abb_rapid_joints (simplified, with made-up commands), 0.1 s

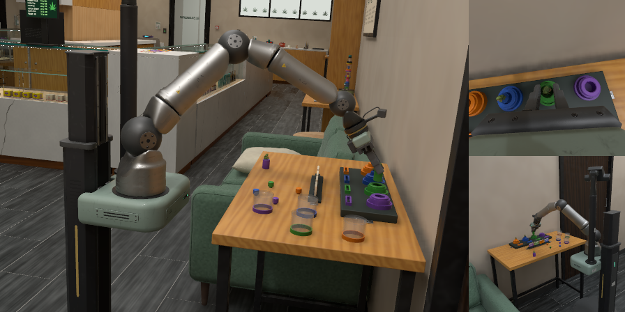R joints 137 -42 145 85 22 26 -174, 718 194 106, 57 -2 -82, -3 -100 0, 25. Torso joints 440. Base. Camera 588 -1315 488, -20 95 -25, 97 22 6
MoveAbsJ [137.2,-42.0,144.5,85.3,22.4,26.2,-173.6], v10, fine, tool0;
g_MoveTo 24.5;
Set_torso [440.3];
Set_base [0.0,0.0,0.0];

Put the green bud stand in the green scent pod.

MoveAbsJ [137.3,-42.8,144.6,85.1,22.4,26.1,-173.5], v40, fine, tool0;
g_MoveTo 19.6;
